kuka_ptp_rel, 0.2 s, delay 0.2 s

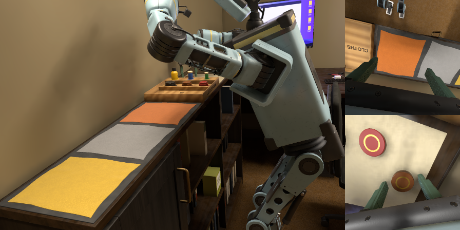R joints 116 59 -90 86 92 -95 87, 530 -411 18, -1 -1 -100, 86 50 -1, 70. L joints 140 41 -76 104 122 -115 73, 384 197 259, 0 0 -100, 0 100 0, 110. Torso joints 451. Base. Camera -106 1345 429, 38 -86 -33, -92 -37 -10

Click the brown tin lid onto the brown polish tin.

R: PTP_REL {A1 1.78, A2 -0.03, A3 -2.22, A4 0.03, A5 0.90, A6 0.73, A7 0.00}
L: PTP_REL {A1 0.18, A2 -0.03, A3 0.08, A4 -0.12, A5 0.06, A6 -0.13, A7 -0.01}
SET_torso({t1 -0.9})
